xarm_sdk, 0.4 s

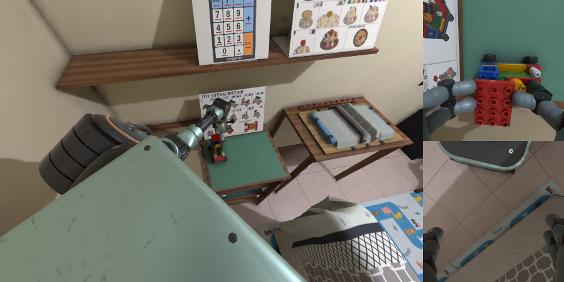R 103 -330 688, 0 -1 -100, 97 26 0, 126, tips 0 -75 146, 12 74 147, -12 74 147. L 522 389 936, 0 -1 -100, -56 -83 0, 40, tips 0 30 130, 12 -27 131, -12 -27 131. Base. Head 44 56. Camera 103 52 1685, 40 39 -83, 69 -72 0
right.set_servo_cartesian([103.0, -330.2, 688.1, -180.0, 0.3, 104.9])
right.set_gripper_position(850)
right.move_thumb(0.0, -75.0, 145.6)
right.move_index(11.5, 73.7, 146.7)
right.move_middle(-11.5, 73.7, 146.7)
left.set_servo_cartesian([521.6, 389.0, 936.5, 179.8, -0.3, -33.8])
left.set_gripper_position(271)
left.move_thumb(0.0, 30.1, 129.8)
left.move_index(11.5, -27.2, 131.2)
left.move_middle(-11.5, -27.2, 131.0)
base.move(0.0, 0.0, 0.0)
head.move(43.9, 55.9)

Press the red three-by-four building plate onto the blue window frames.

right.set_servo_cartesian([103.0, -331.3, 687.5, -180.0, 0.2, 104.9])
right.move_thumb(0.0, -74.9, 145.6)
right.move_index(11.5, 73.6, 146.8)
right.move_middle(-11.5, 73.6, 146.8)
left.set_servo_cartesian([520.6, 388.2, 927.3, 181.1, 0.0, -33.8])
left.set_gripper_position(173)
left.move_thumb(0.0, 21.3, 126.5)
left.move_index(11.5, -19.3, 128.2)
left.move_middle(-11.5, -19.2, 128.0)
base.move(0.0, 0.3, 0.0)
head.move(43.7, 55.9)
